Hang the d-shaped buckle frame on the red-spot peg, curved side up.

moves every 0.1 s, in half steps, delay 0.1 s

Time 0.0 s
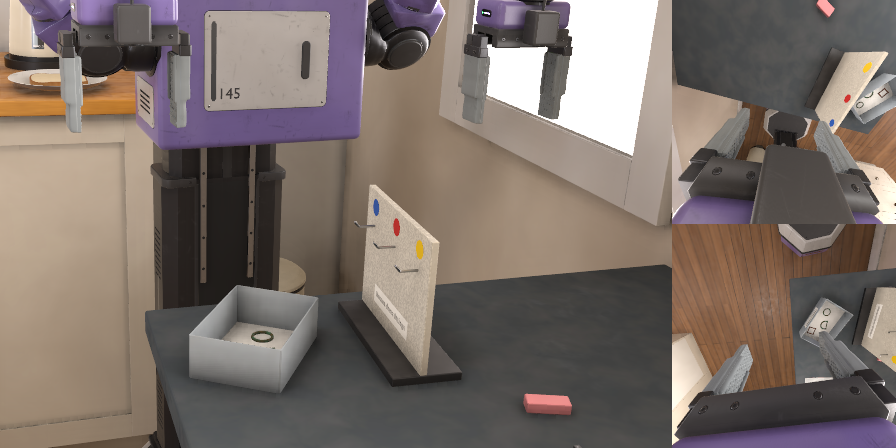C519 R450554474500600500591500541094e388497531 L553553504500600500409500459094e546489587

hold
R506504499500496500500
R513510499500490500492
R527524498500480500500
R542536495500468500494
R555548494500460500500
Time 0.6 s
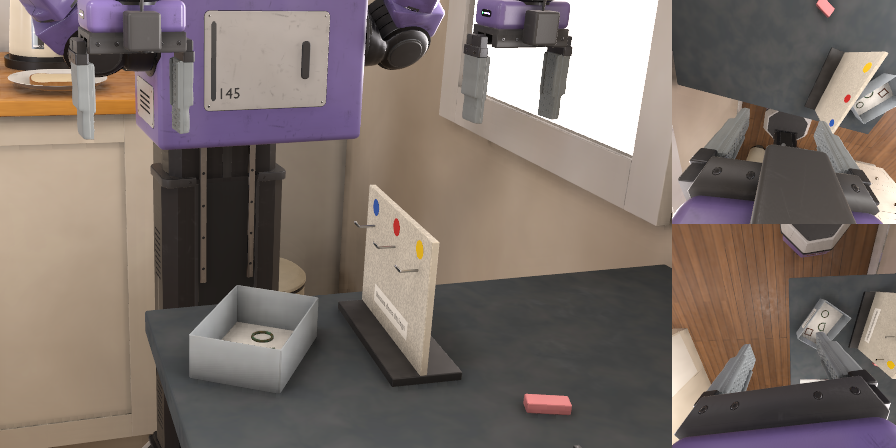C519 R454557474500600500587500550080e391498529 L553553504500600500409500459094e546489587

R559552493500456500495
R561556495500456500500
R559556495500454500494
R557558494498454498500e535534465
R557558494498454498494e534536467
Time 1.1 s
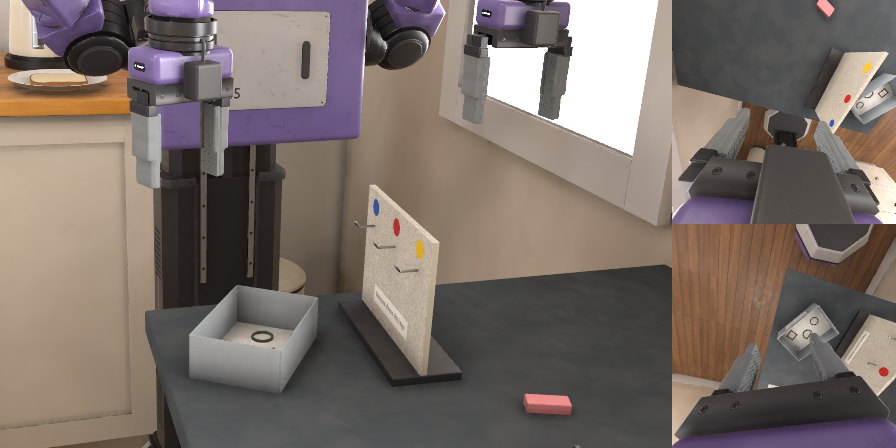C519 R466569473499600501565500576069e400503522 L553553504500600500409500459094e546489587

R552560495498454498500e534538467
R550558495500454500494e537536471
R548558494500454500500
R548558494498456500495
R544558496498454498500
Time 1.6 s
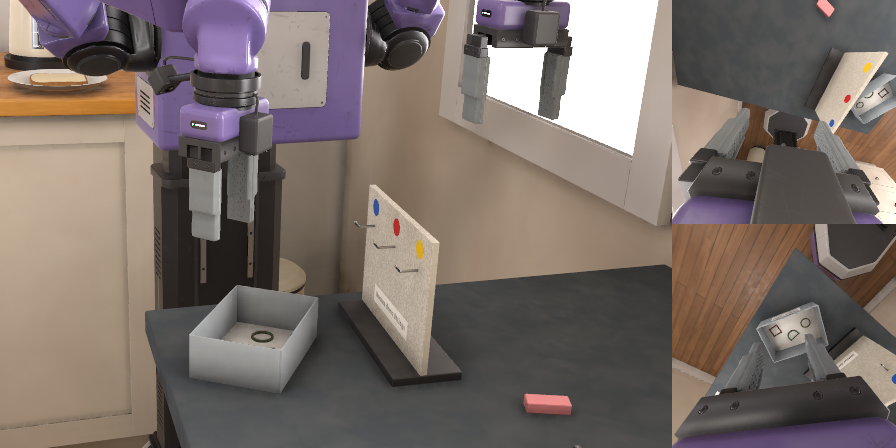C519 R477581471499600501536500593052e408511515 L553553504500600500409500459094e546489587

R540558497498454498494
R537556498500454498500
R533554497500456500494
R530552496500456500500
R525550497498456500500e520540484
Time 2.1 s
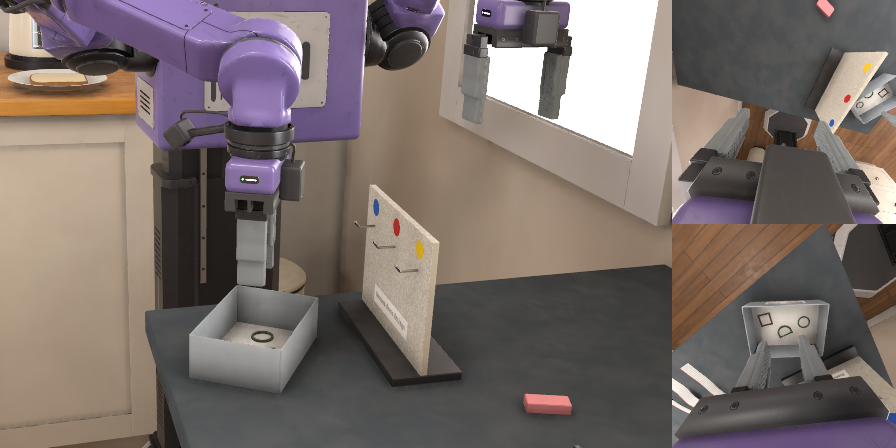C519 R485593471499600501503499600040e415519511 L553553504500600500409500459094e546489587

R519542498498460500500
R515530499498470498500
R508518500500482498500
R504508501500490500497
R500504500500496500497
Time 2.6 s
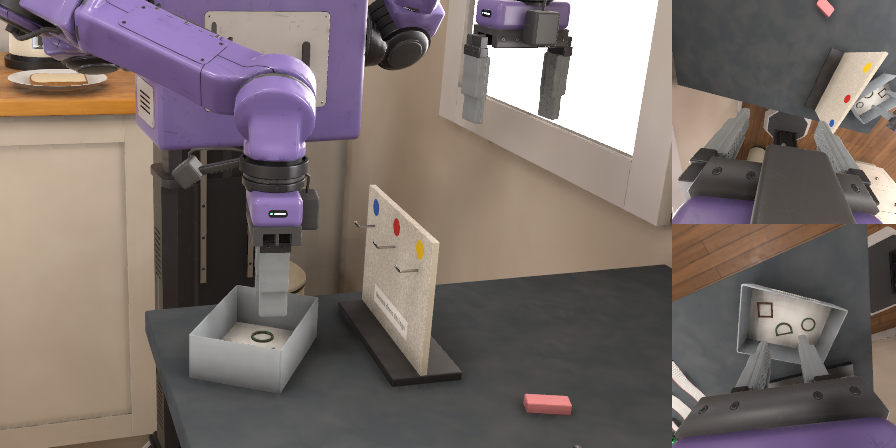C519 R488600470500600500482500598037e417524510 L553553504500600500409500459094e546489587

hold
hold
hold
hold
R500510500
R500522500
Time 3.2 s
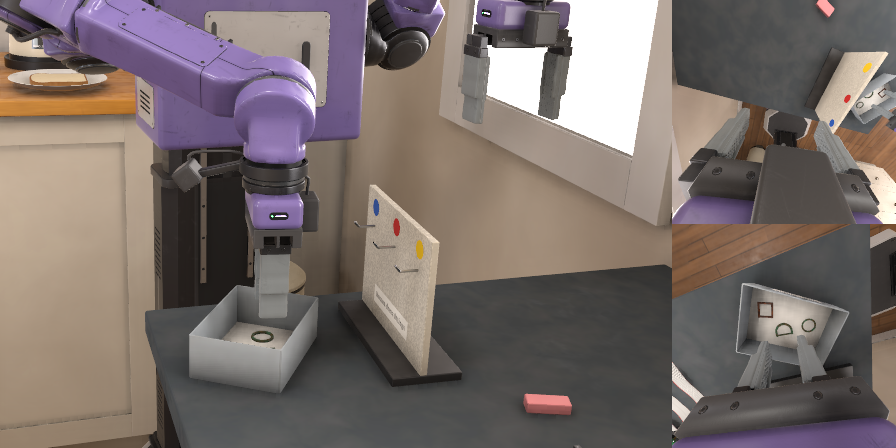C519 R488600470500600500482500598037e417524510 L553553504500600500409500459094e546489587

R500542500
R502552500
R500556500
R500552500
R500540500
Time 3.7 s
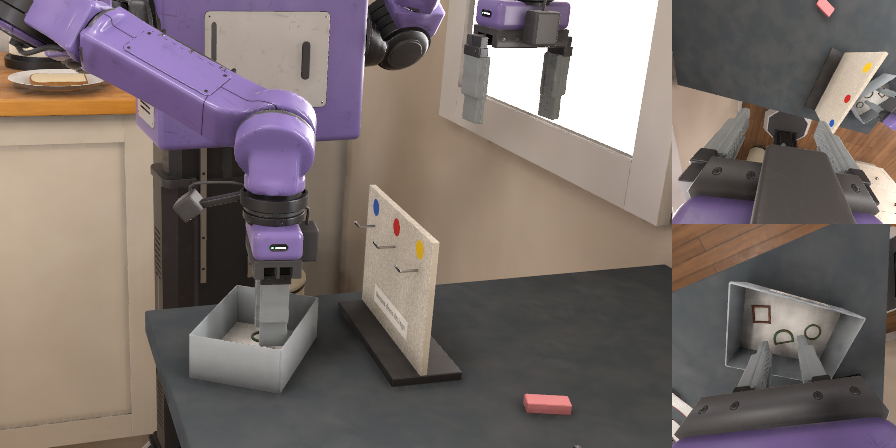C519 R488610470500600500482500598037e418528509 L553553504500600500409500459094e546489587

R500530502
R500516500
R500510500e498510498
Re498508498
hold
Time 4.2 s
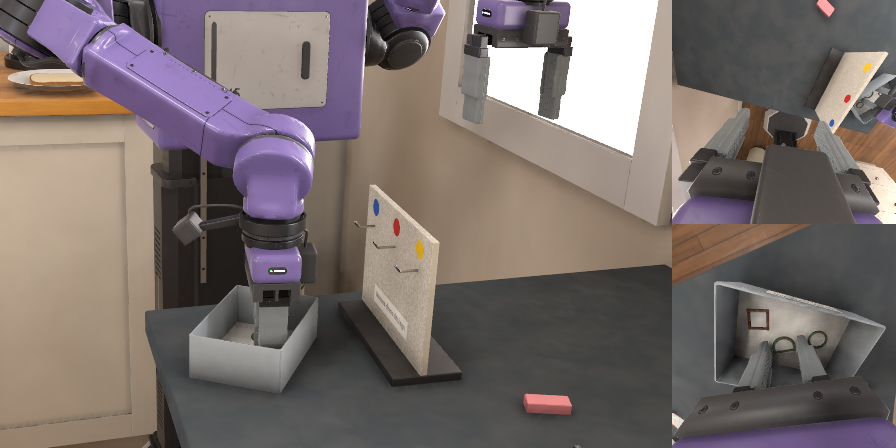C519 R488615470500600500482500598037e419531508 L553553504500600500409500459094e546489587

hold
hold
R500500500500500500496
hold
R500500500500500500496
hold
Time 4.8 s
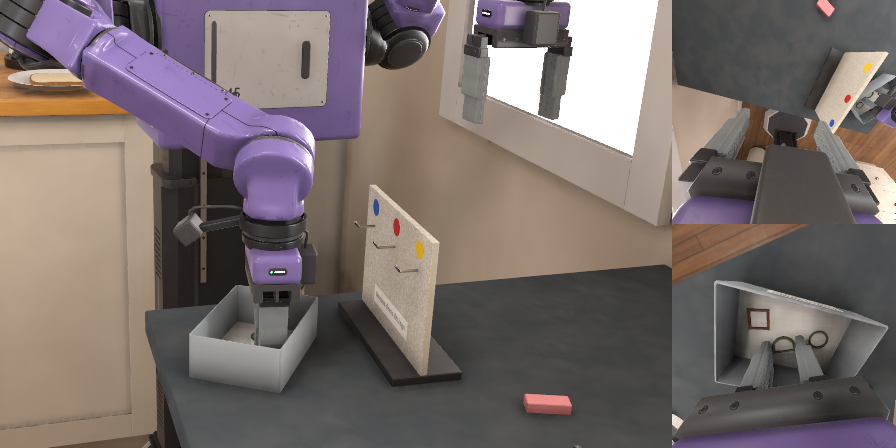C519 R488615470500600500482500598031e419531508 L553553504500600500409500459094e546489587

hold
hold
R500486500500500500496
R500470500
R500442500
R500424502502502500500
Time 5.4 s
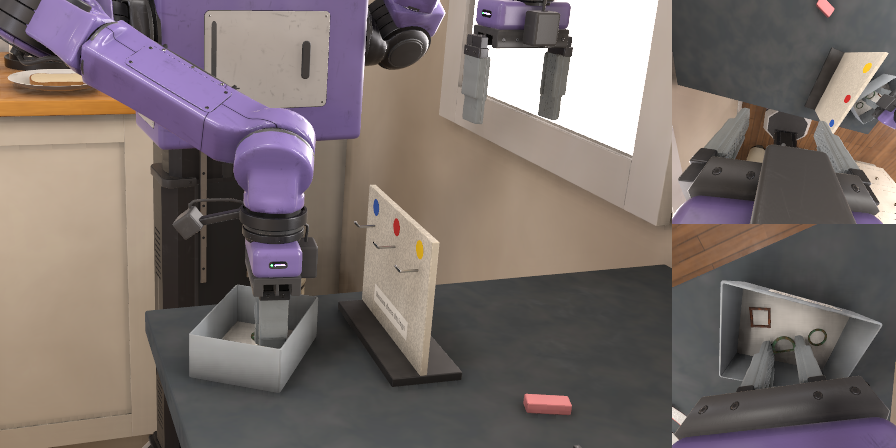C519 R488610470500600500482500598031e418529508 L553553504500600500409500459094e546489587

R499428504510512502500
R498448508521524505500
R500468508529532509500e531506501
R500474508531536509500
R502476509531536507500
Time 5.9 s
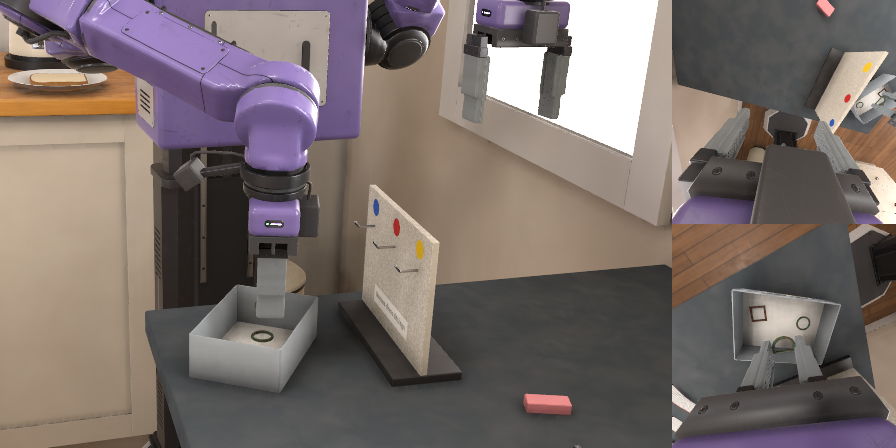C519 R488599471498599514498486599031e421525509 L553553504500600500409500459094e546489587

R502476511531536507500
R504476511531536507500
R506478512531536507500
R506480510531536507500
R506482512531536507500
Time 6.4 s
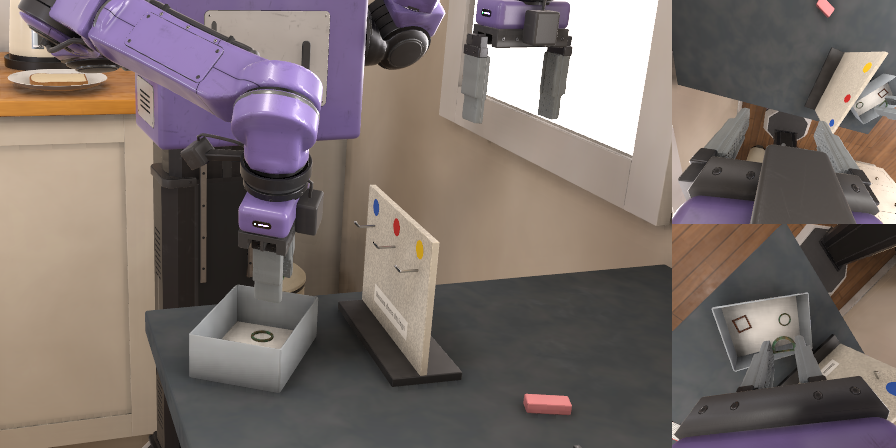C519 R489594474500593537526464590031e428528510 L553553504500600500409500459094e546489587

R506482512531536507500
R506482512531536509500
R508482510531536507500
R508484510531536507500
R510486510531536507500
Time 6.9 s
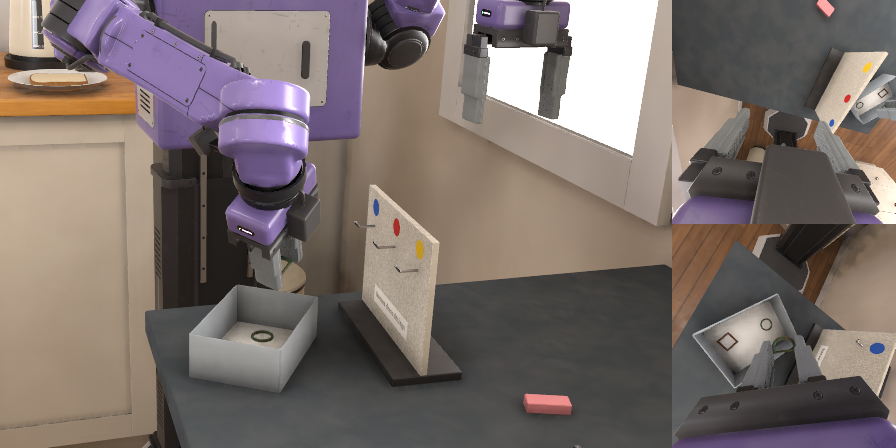C519 R490590476508582556550448569031e434534510 L553553504500600500409500459094e546489587

R510488510531536507500
R512486511531536507500
R512488511531536507500
R512488511531536507500
R512490509531536507500
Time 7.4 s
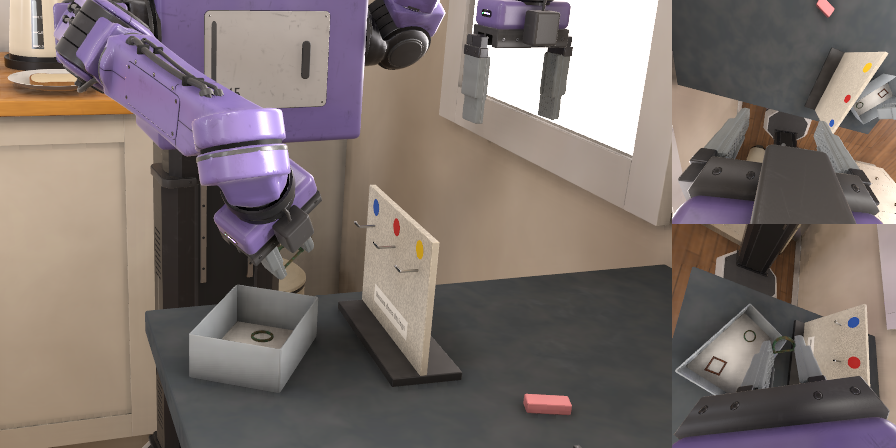C519 R493588478521569570568439540031e437540510 L553553504500600500409500459094e546489587

R512490509531536507500
R512490509531536507500
R515490507531536507500
R515492507531536507500
R515494507529536507500
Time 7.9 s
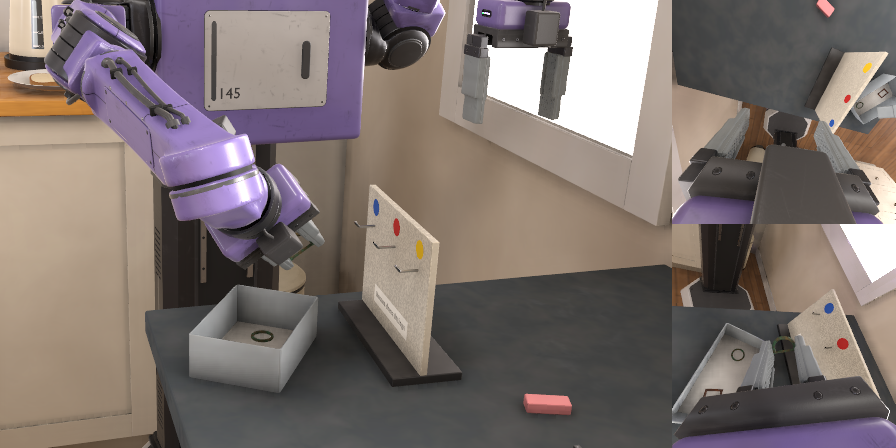C519 R496586480537553576578437506031e433543509 L553553504500600500409500459094e546489587

R515494505529536507500
R515494505529536507500
R516494504531536507500
R516496504531536507500e452502493
R516498504531536507500
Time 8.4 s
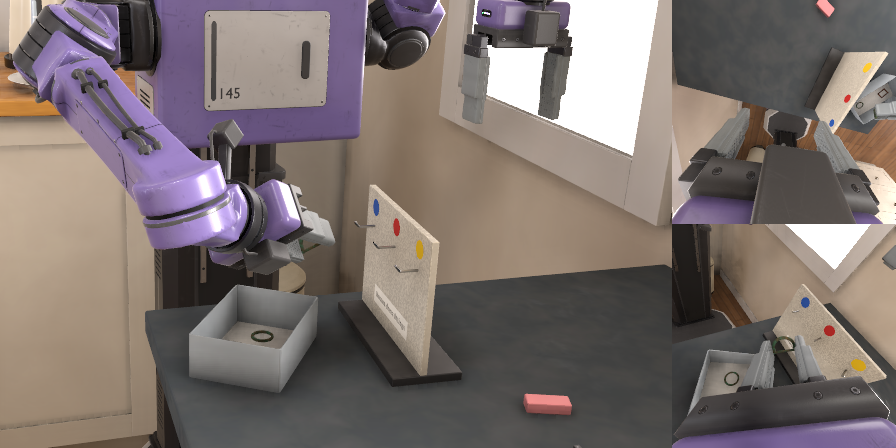C519 R499584481555539574578444471031e423541507 L553553504500600500409500459094e546489587

R516498504531536507500
R516498502531536507500
R514498501529538507500
R516500502529538507500
R514502501529536507500
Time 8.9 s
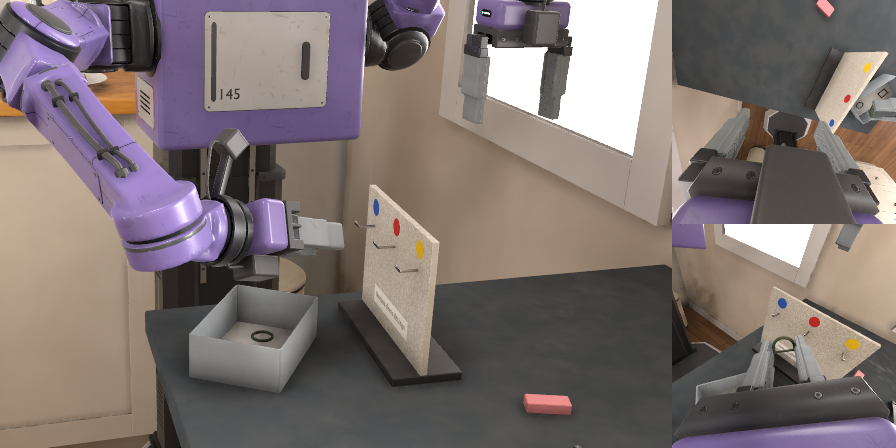C519 R503584481572526564568458440031e413540507 L553553504500600500409500459094e546489587

R515502499531536507500
R515502497531536507500
R515504497531536507500
R515504499531536507500
R515504499529536507500
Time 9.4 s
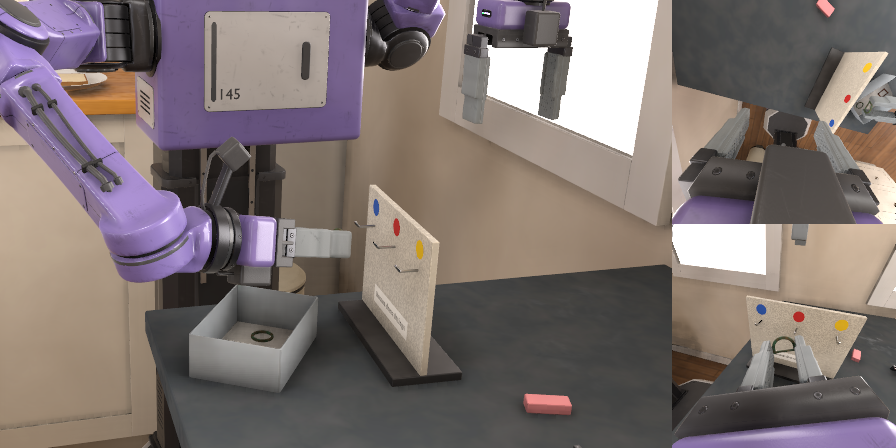C519 R506585481586517548551478417031e405539507 L553553504500600500409500459094e546489587

R515506497529536509500
R513506497529534509500
R511506496525530508500
R507504497518522504500
R504502499510512502500
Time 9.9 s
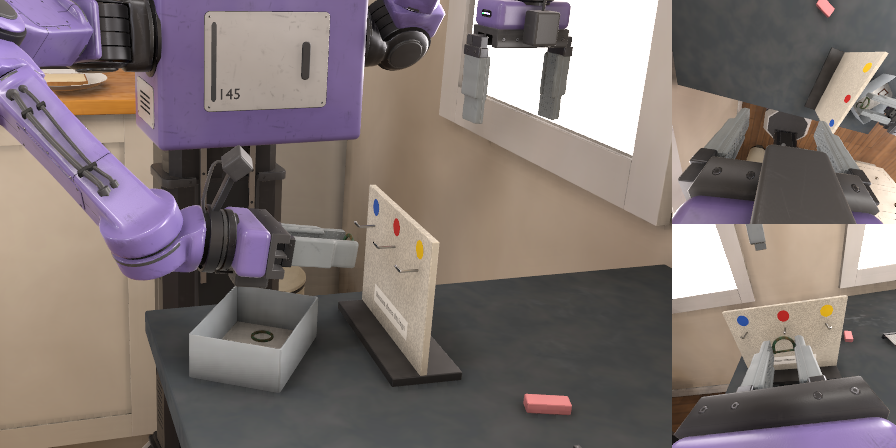C519 R509586480594514529530498405031e399537509 L553553504500600500409500459094e546489587

hold
hold
hold
R507498504
R515498505
R524496510
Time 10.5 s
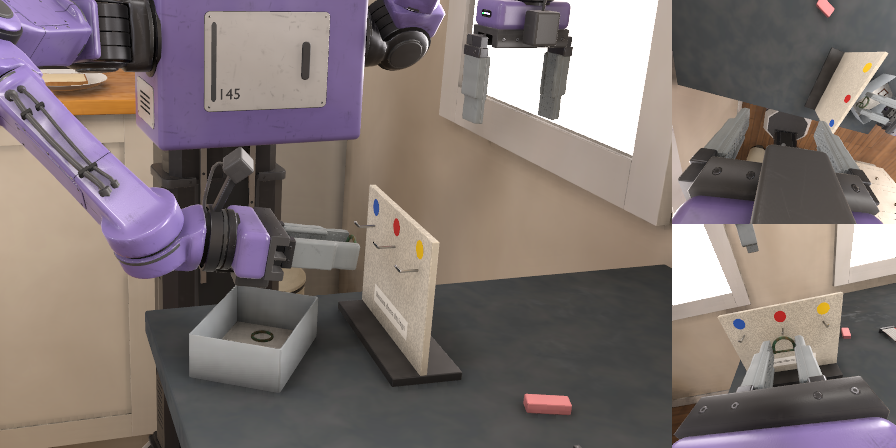C519 R510586481595514528528500404031e399537509 L553553504500600500409500459094e546489587

R528498510
R530498511
R527500508
R523502507
R519504506
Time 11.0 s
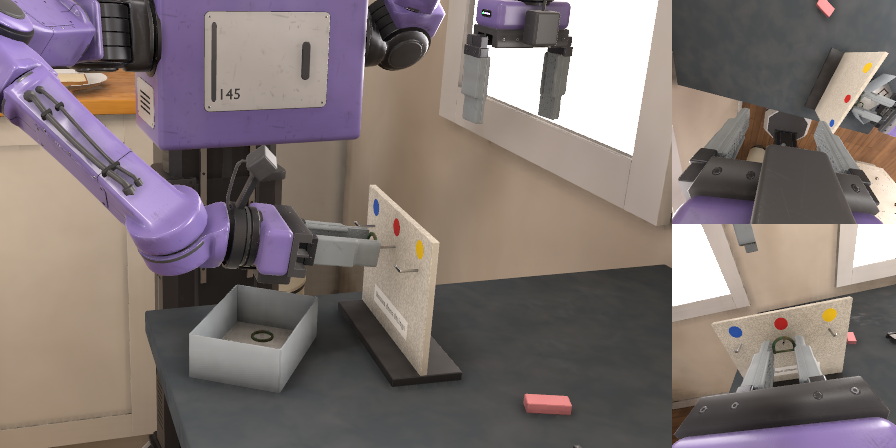C519 R516586482595514528528500404031e402537508 L553553504500600500409500459094e546489587

R515506505
R512506503
R508508502
R506510501
hold
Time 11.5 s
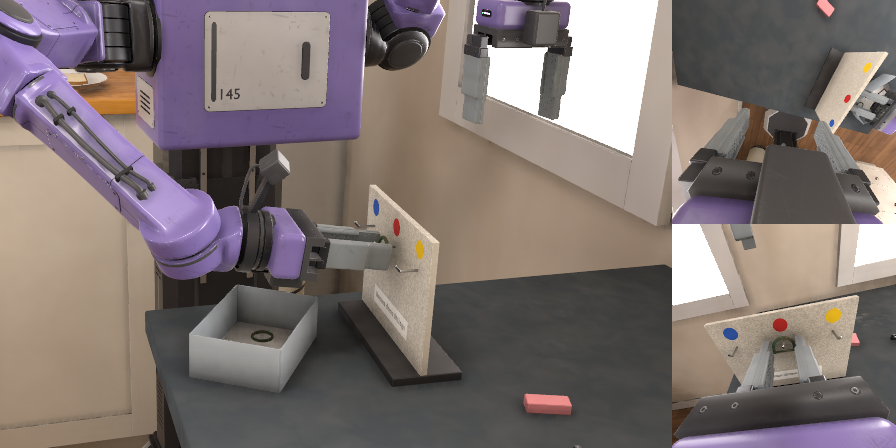C519 R518588483595514528528500404031e404538508 L553553504500600500409500459094e546489587

R502506500
hold
hold
hold
R500502500
R500502500500500500521
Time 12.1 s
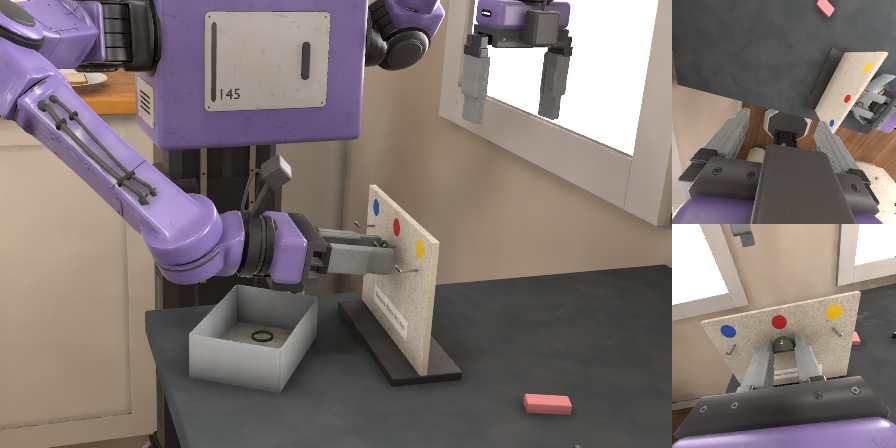C519 R518588483595514528528500404031e405539507 L553553504500600500409500459094e546489587

hold
hold
hold
R498500502
R488500497
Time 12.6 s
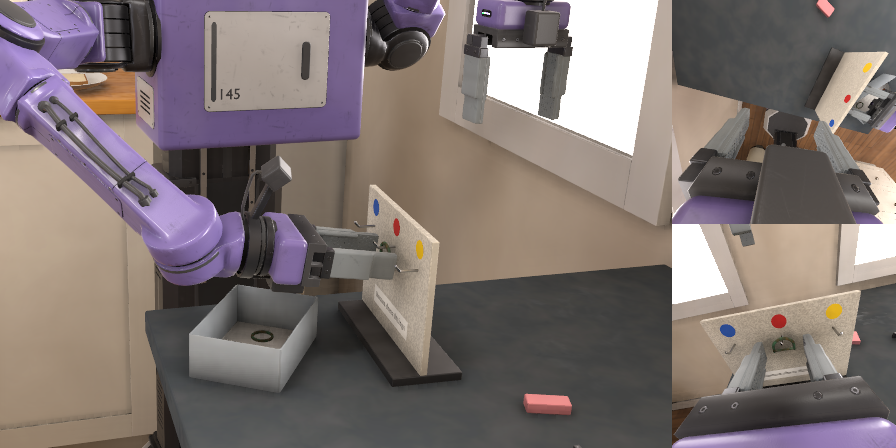C519 R518589483595514528528500404052e405539507 L553553504500600500409500459094e546489587

R473498492500500500507
R446494484
R423486479500500500517
R409474475
R411464476500500500506
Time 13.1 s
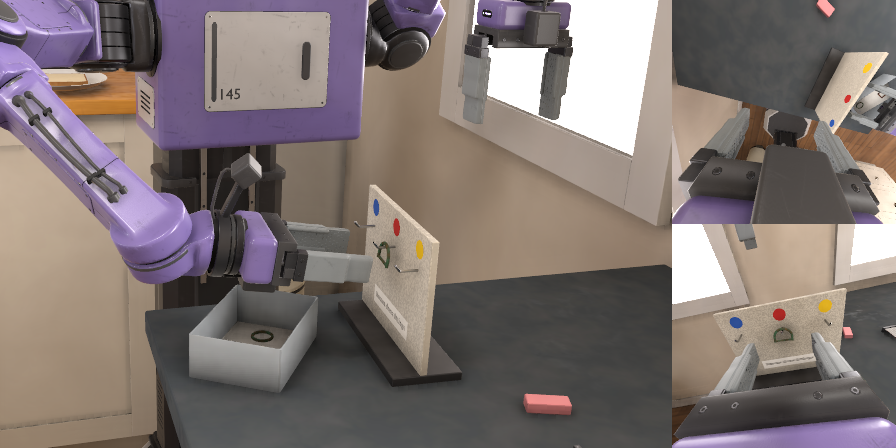C519 R507587480595514527528500404074e397537509 L553553504500600500409500459094e546489587

R431464480
R454470488
R477484495
R490492498
hold
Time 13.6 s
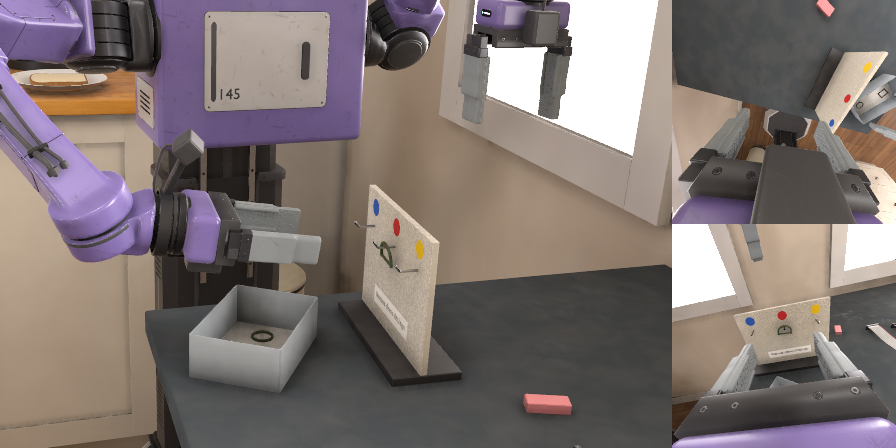C519 R497581477595514527528500404080e390534512 L553553504500600500409500459094e546489587

hold
hold
hold
hold
hold
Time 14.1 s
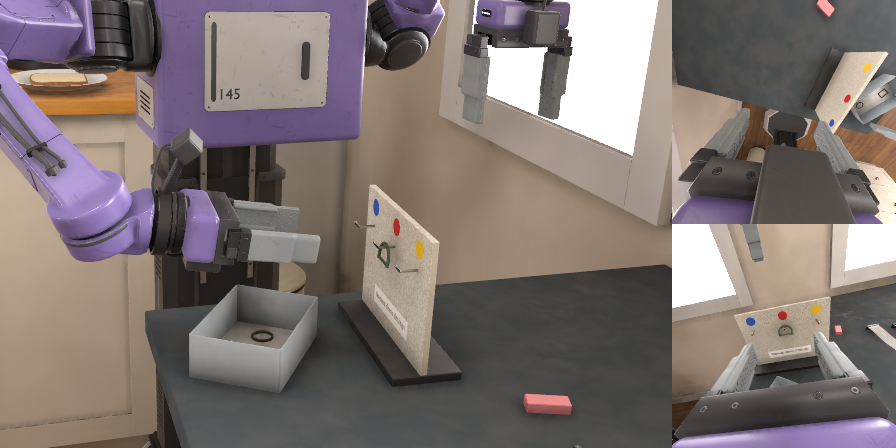C519 R497581477595514528528500404080e390534512 L553553504500600500409500459094e546489587

hold
hold
hold
hold
hold
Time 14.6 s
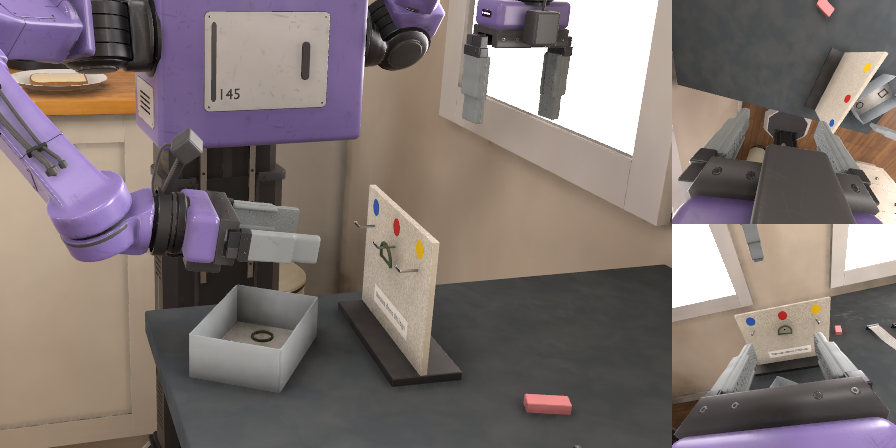C519 R497581477595514528528500404080e390534512 L553553504500600500409500459094e546489587

hold
hold
hold
hold
hold
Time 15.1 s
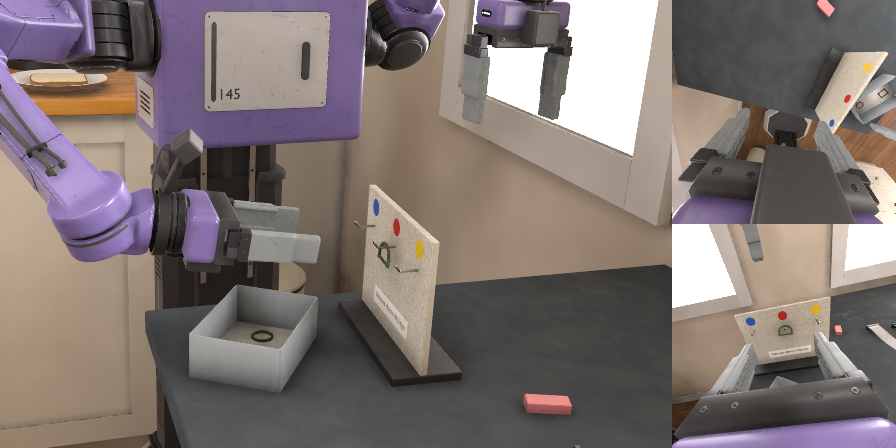C519 R497581477595514528528500404080e390534512 L553553504500600500409500459094e546489587

done
